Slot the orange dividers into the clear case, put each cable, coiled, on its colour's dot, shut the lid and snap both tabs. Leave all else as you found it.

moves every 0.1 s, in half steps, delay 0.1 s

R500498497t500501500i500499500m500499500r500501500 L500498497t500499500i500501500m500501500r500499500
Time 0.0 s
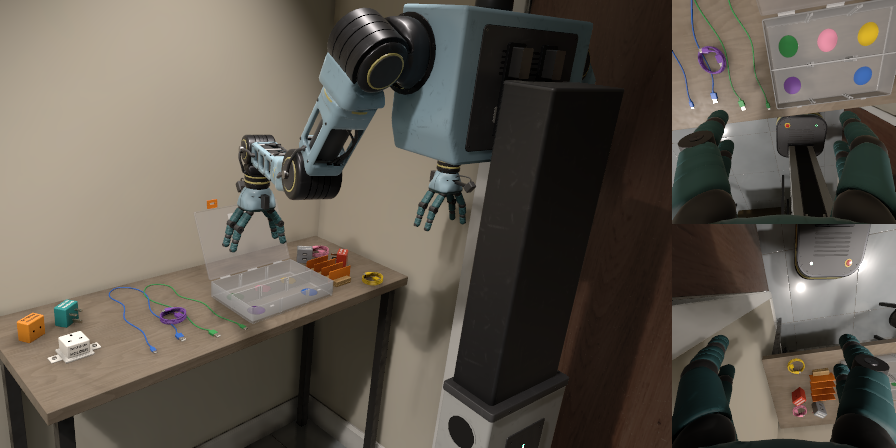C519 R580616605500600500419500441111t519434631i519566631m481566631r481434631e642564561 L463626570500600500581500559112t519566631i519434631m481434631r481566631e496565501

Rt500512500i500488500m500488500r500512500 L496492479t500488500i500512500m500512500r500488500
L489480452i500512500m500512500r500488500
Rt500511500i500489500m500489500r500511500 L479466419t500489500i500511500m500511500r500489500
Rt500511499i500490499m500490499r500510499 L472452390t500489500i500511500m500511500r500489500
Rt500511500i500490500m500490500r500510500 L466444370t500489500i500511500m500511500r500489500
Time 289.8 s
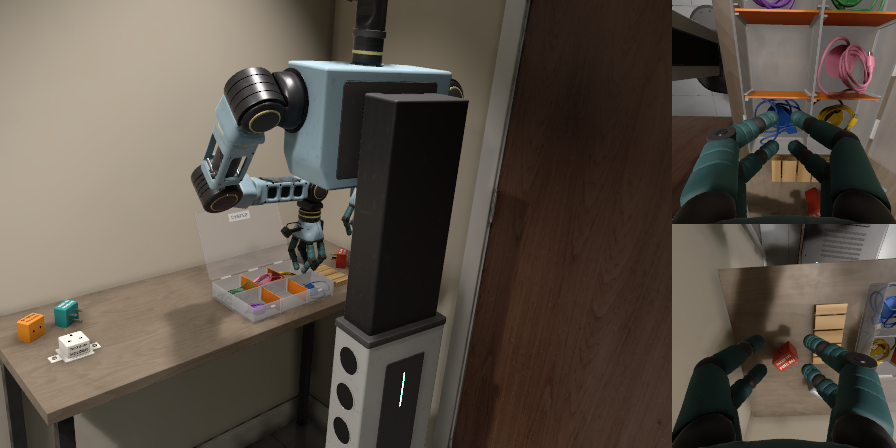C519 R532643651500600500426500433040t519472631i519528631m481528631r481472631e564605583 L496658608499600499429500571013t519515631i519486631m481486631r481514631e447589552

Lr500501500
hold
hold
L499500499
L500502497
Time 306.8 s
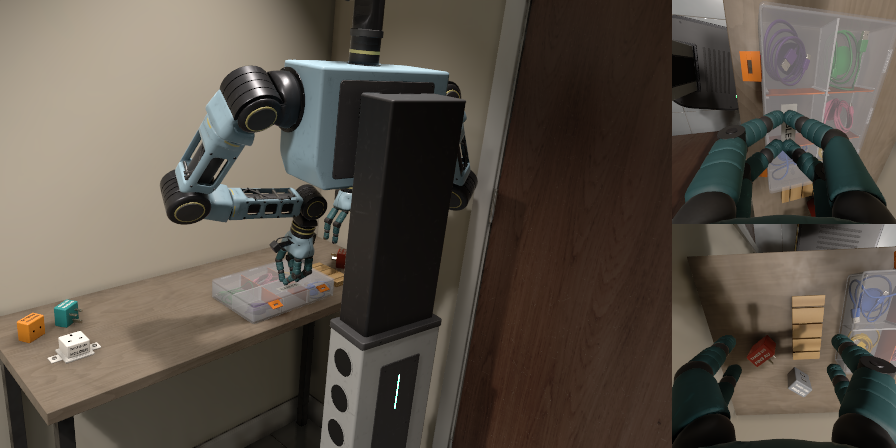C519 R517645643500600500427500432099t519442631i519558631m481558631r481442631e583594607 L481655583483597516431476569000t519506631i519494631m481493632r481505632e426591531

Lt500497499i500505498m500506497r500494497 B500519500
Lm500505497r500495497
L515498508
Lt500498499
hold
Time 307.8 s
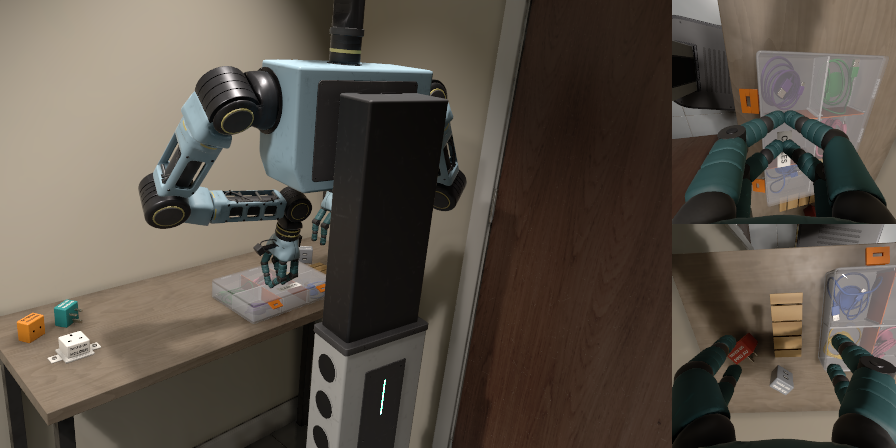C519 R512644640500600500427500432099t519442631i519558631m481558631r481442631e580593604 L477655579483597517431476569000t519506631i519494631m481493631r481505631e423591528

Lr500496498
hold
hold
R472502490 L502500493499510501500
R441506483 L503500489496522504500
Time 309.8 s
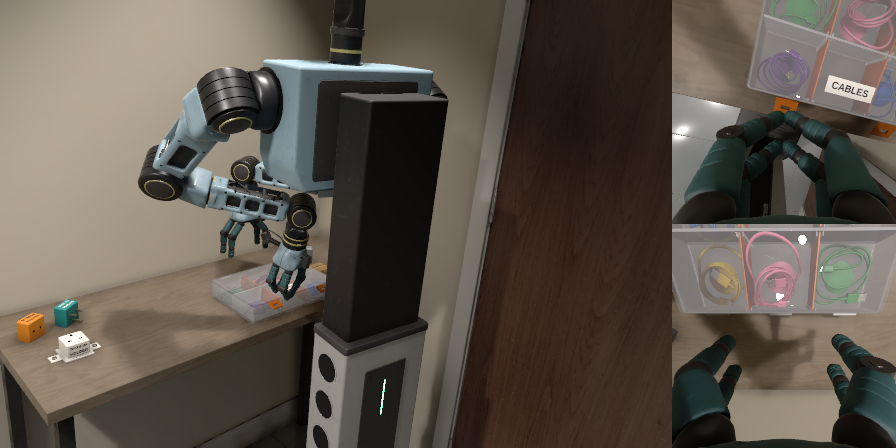C519 R450652623501600500429501429099t519442631i519558631m481558631r481442631e523592603 L483655563485598516560496580000t519507631i519494630m481492630r481505630e419580543

L506524486493532504500
L503522492
hold
L500504497500502500500
hold
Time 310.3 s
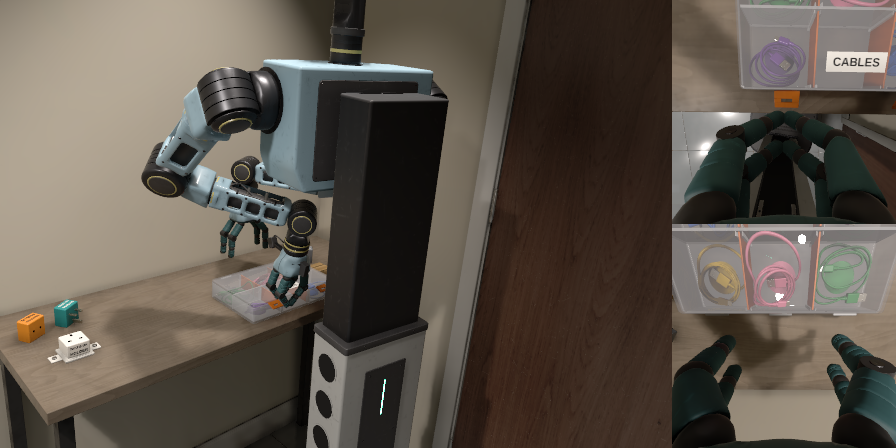C519 R450652623501600500429501429099t519442631i519558631m481558631r481442631e524592603 L484658561486598515571500571000t519507630i519494630m481492630r481505630e420580544

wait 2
R503520500 L503506500
R501542501 L503512503
R503560503499500501500 L504516504
R503564503 L504516504
R504562502500502503500
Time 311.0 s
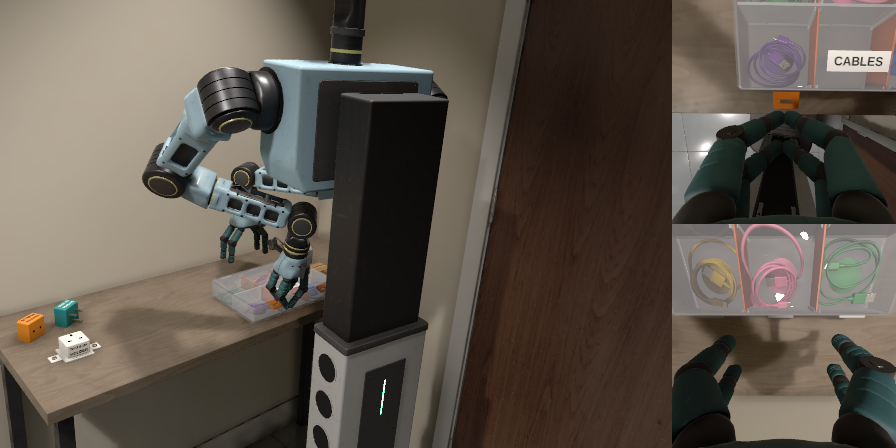C519 R450659624501600500429500429099t519442631i519558631m481558631r481442631e522592603 L484660562486598515571500571000t519507630i519494630m481492630r481505630e421581544

R504556499
R509542495
R510528491 L501500499
R509514492 Li500504499
R506506495
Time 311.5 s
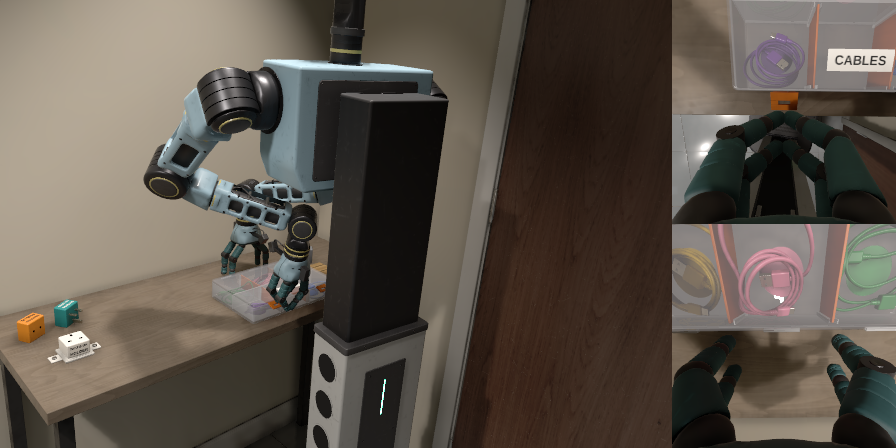C519 R451669623500600500429500430099t519442631i519558631m481558631r481442631e522592601 L484661562486598515571500571000t519507630i519494630m481492630r481505630e421581544

hold
Li500504498
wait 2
L497516503
L494530505
L491542508
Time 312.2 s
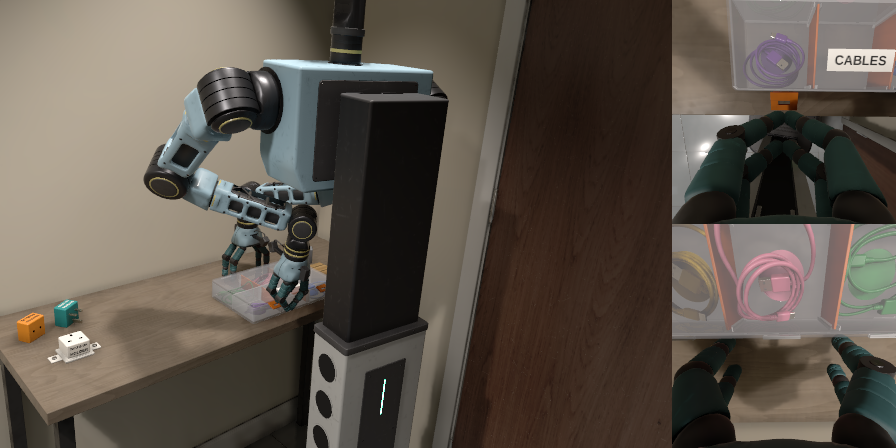C519 R451669623500600500429500430099t519442631i519558631m481558631r481442631e522592601 L484662563486598515571500571000t519507630i519494630m481492630r481505630e422581544

L490542509
L487534512t500493497i500511495m500511495r500489495
L485520513t500482490i500526483m500527484r500474483
L484510515t500473482i500538469m500538469r500462468
L484504518t500475483i500536471m500537471r500464470
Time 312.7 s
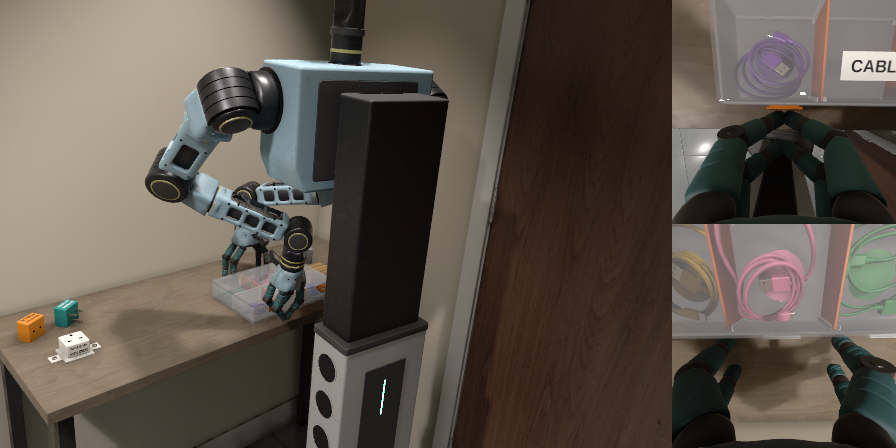C519 R451669623500600500429500430099t519442631i519558631m481558631r481442631e522592601 L481669565486598515571500571000t519505630i519495630m481494630r481504630e422582544

L484502518t500481489i500530480m500530480r500470479
L484502518t500487493i500522486m500523487r500477486
Ri500501500 L487502515t500484492i500526484m500526485r500474484
Lt500481489i500530479m500530480r500470479
Lt500478487i500533476m500534476r500466475
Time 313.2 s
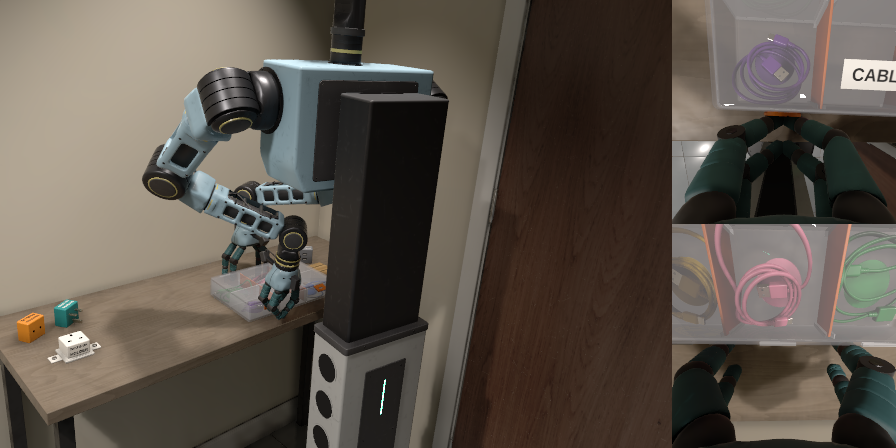C519 R451669624499600500428500431098t519442631i519556631m481558631r481442631e521592601 L479670568486598514571500571000t518505629i519495630m481494630r481504630e421581544

Ri500503499 L494500505t501476484i500536471m500537471r500463470
Lt501474482i500539467m500539467r500461466
Ri500504499
hold
Ri500504499
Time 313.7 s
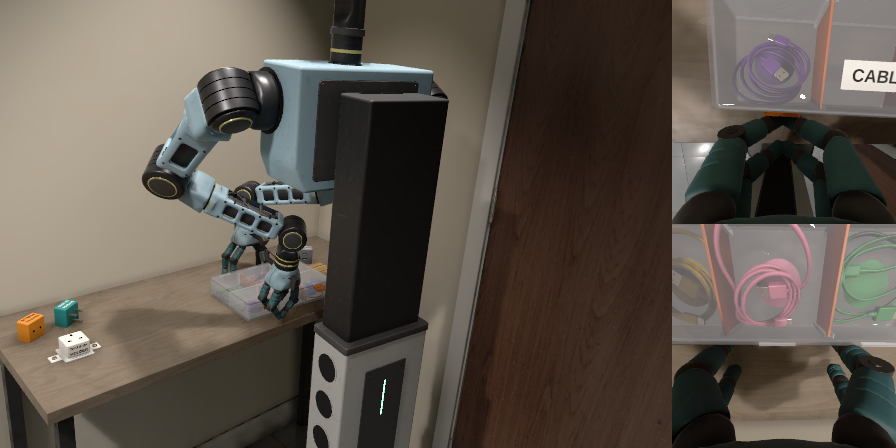C519 R451669624500600500427500431098t519442631i519556631m481558631r481442631e521592601 L478670568486598514571500571000t518504629i519495630m481495630r481504630e421581544

Ri500504499
Ri500505499 L509500492
L524498478
L537486464
L546470461t500475484i500538469m500538469r500462468
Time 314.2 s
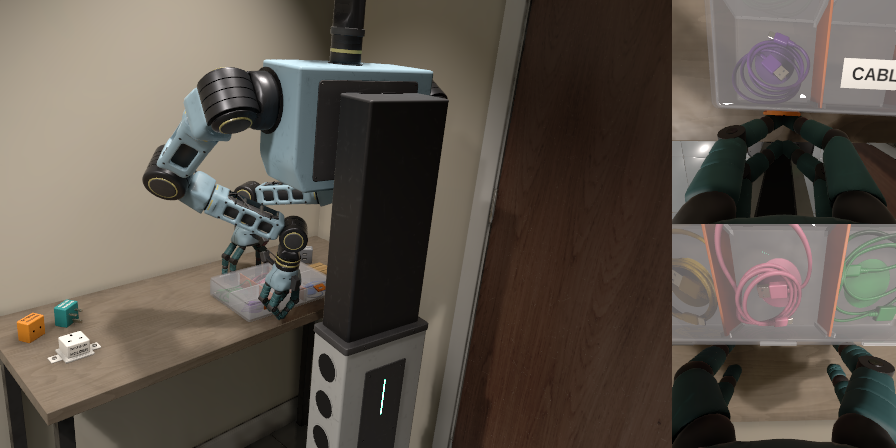C519 R451669624500600500428500431100t519442631i519559631m481558631r481442631e521592601 L479670567486598515571500571000t519504629i519495630m481495630r481504630e421581544

L561462493506500495500
R501500499500498500500 L577464538513502488500t500474482i500539467m500539467r500461466e533510516
Ri500500499 L594472580521504481500
Ri500499500 L603480604524504476500
R501498499i500498500 L601484611524504476500
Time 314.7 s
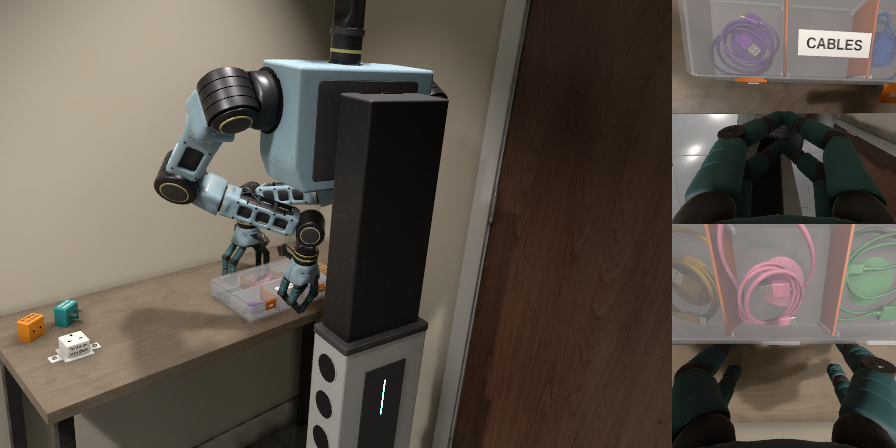C519 R451670623500600500429500430103t519442631i519561630m481558631r481442631e522592601 L493664569491597521571492570000t519504629i519495630m481495630r481504630e427584546

Ri500498501 L597488607524504476500t500475482i500538467m500538467
Ri500498501 L574500584521504481500t500479486i500534473m500534473r500466472
L547514560515502487500t500485490i500526481m500526481r500473480
L518530535t500491495i500518489m500518489r500481488
Ri500499500 L502540520t500497498i500508495m500509495r500491494
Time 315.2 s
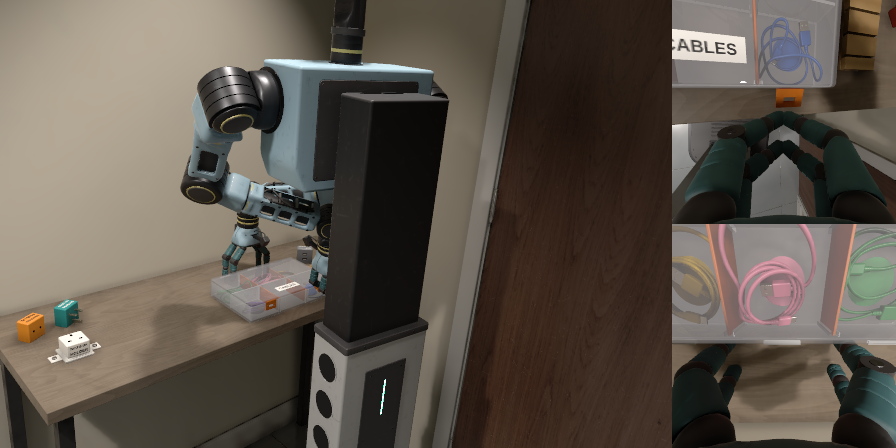C519 R452669623500600500429500430101t519442631i519559631m481558631r481442631e522592601 L510663589505594534570472566000t519504629i519495630m481494630r481504630e439585551

L489538515t500502501i500500499m500501499r500499499
Ri500499500 L485528516501500499500i500500499m500500499r500499499
L482516516t500502500r500499499
L481508517
L481504517t500501501i500498502m500499501r500502501
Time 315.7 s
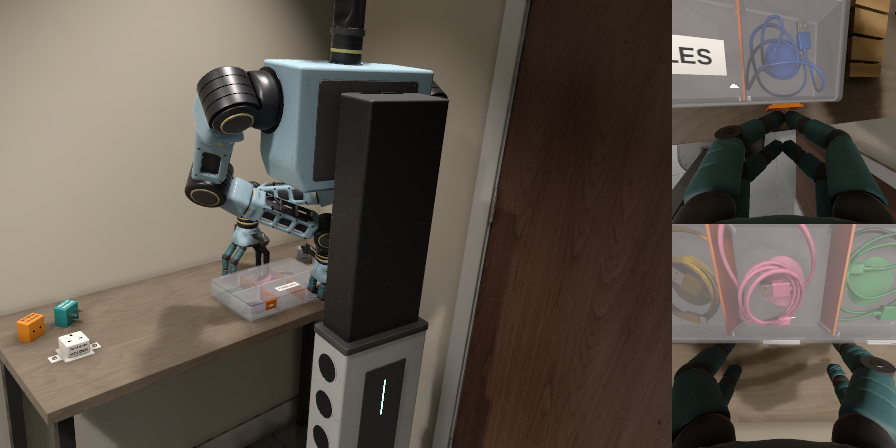C519 R451669623500600500429500430100t519442631i519558631m481558631r481442631e522592601 L509669593507593536570470565000t519508630i519493630m481492630r481506630e440586551

L479502519t500501501i500498502
L482502516i500498502m500500501r500500501
L484502512t500498500i500499501m500502500
Lm500503500
Lt500497500i500499501m500503500r500499500
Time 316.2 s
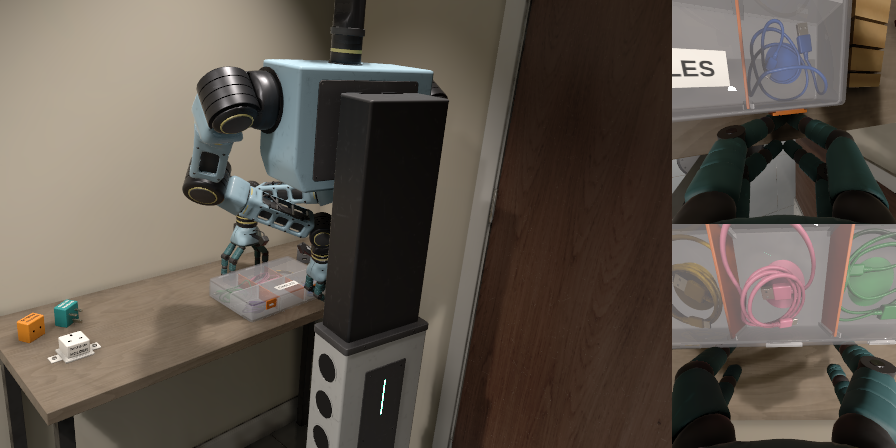C519 R451669624500600500430500429099t517443631i519559631m481558631r481442631e521592601 L507670596508593536570469565000t518509631i519495630m481492631r481507631e439585551

Rt502498500 Lt500496500m500498500r500501500
Li500500502m500498500
Ri500498501 Lt501488494i500514492m500518490r500481490
Rt502498499 Lt501478486i500529479m500534478r500466477
R507494496t503498499 L497502500t501471479i500537467m500541466r500460465
R506478497t503497499 L512502484i500536468m500539467r500461466
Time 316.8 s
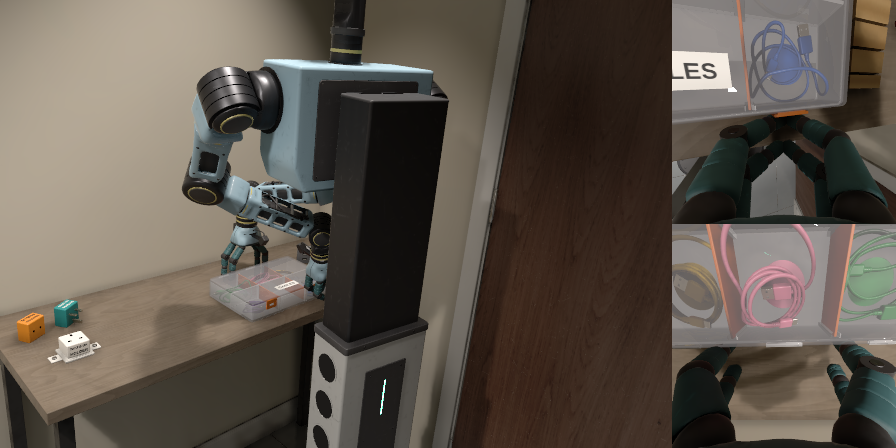C519 R451669624500600500430500429100t518443631i519559631m481558631r481442631e521592601 L507670596508593536570469565000t518507630i519498629m481495630r481504630e439585551

R507454499500504500500i500498500 L526496469t500472481i500536469
R506426500i500498500 L536482459
R510406502i500500499 L528464453499500501500t500475484i500533472m500536471r500463470
R520400504i500501500e528510510 L491450443493500501500t500490493i500516488m500519487r500481486
R534402507t499501500 L449446432489500502500t501514500i500486500m500489500r500512499
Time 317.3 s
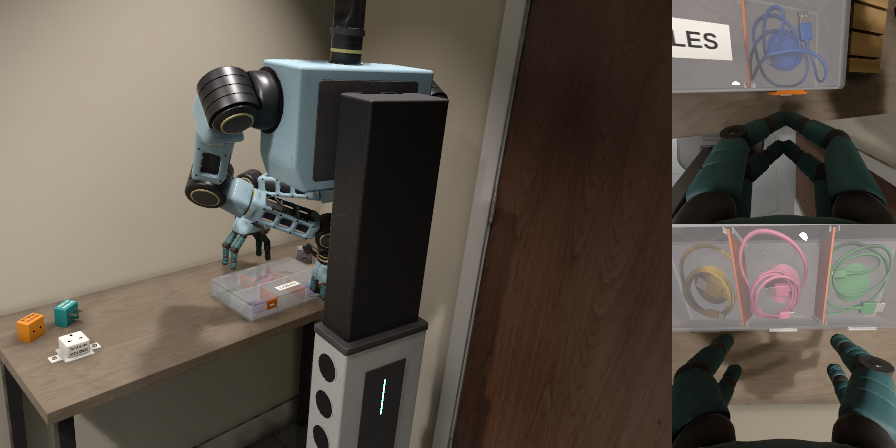C519 R452657624499600500429499430100t520440631i519557631m481558631r481442631e526594603 L512667589507593536570470565000t518507630i519497629m481495630r481504630e439586550

R549408512t498502500i500501500 L414446424484500503500t501526501i500470502m500473501r500528501
R553414514 L399450419481500503500m500473502r500527502
R553426514 L392452417480500505500t500515501i500479502e394458458
R543444509 L391454415477500505500
R528466504 L389456414478500506500i500496500
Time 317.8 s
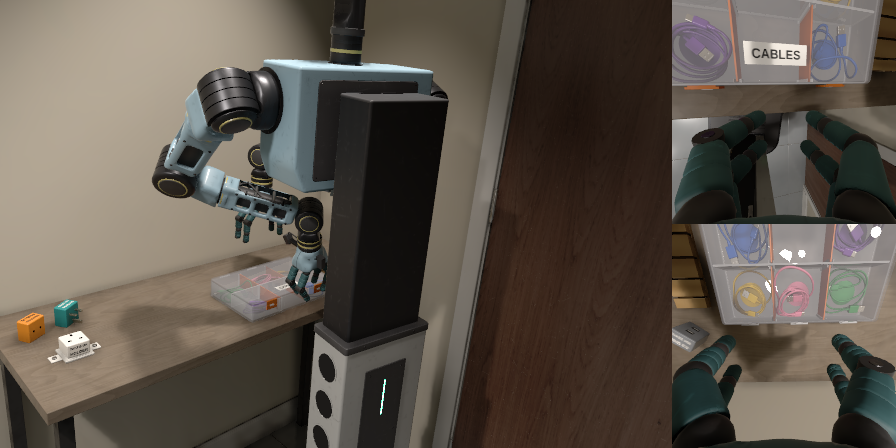C519 R460640626499600500429499430099t519442631i519558631m481558631r481442631e534596605 L496657575506596527570477568044t519531631i519471631m481471631r481529631e422580546

L388456413478500506500
L387456414478500506500
L388454415477500505500
L388454415477500505500
R501500499 L398456420478500506500
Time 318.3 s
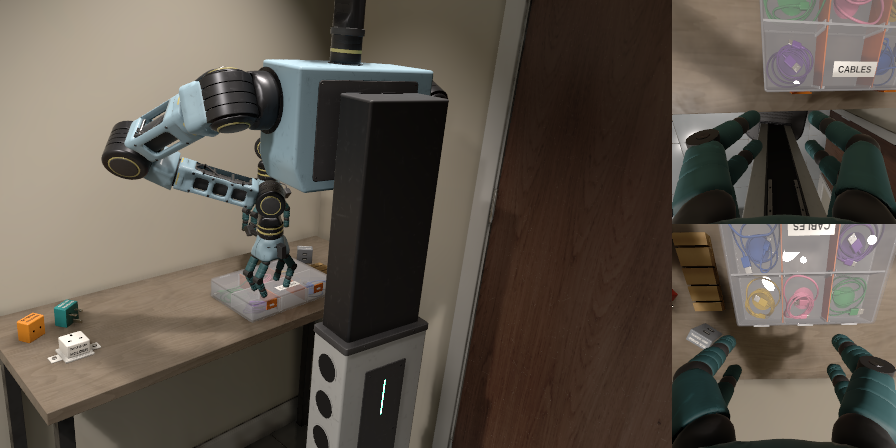C519 R464636627500600500429500430099t519442631i519558631m481558631r481442631e536596606 L470647556503599511571491570049t519533631i519467631m481467631r481532631e399564529

L413462431483500505500
L436472447487500504500
L462484470491500502500
hold
hold
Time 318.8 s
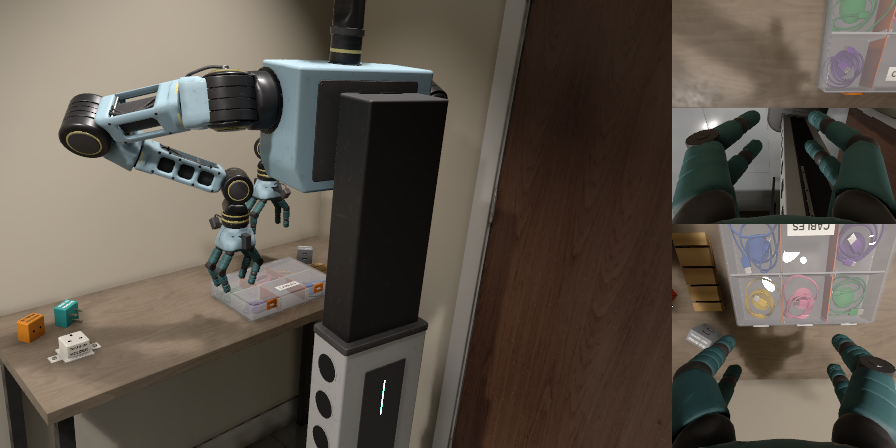C519 R464636627500600500429500430099t519442631i519558631m481558631r481442631e536596606 L455640544501600501571499570049t519533631i519467631m481467631r481532631e392553515

hold
hold
hold
hold
hold
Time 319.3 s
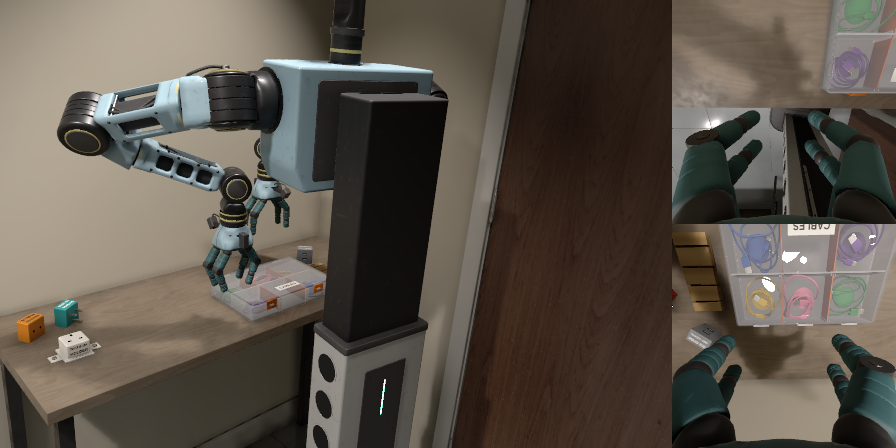C519 R464636627500600500429500430099t519442631i519558631m481558631r481442631e536596606 L455640544500600500571500570049t519533631i519467631m481467631r481532631e392553515

hold
hold
hold
hold
hold
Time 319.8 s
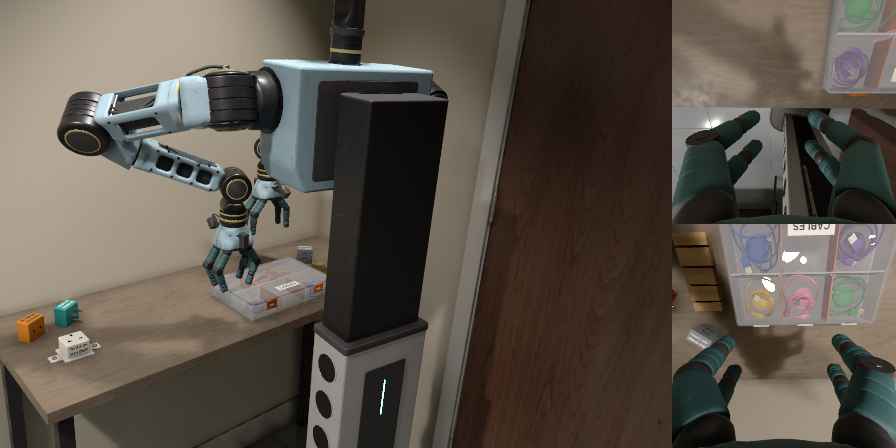C519 R464636627500600500429500430099t519442631i519558631m481558631r481442631e536596606 L455640544500600500571500570049t519533631i519467631m481467631r481532631e392553515

done
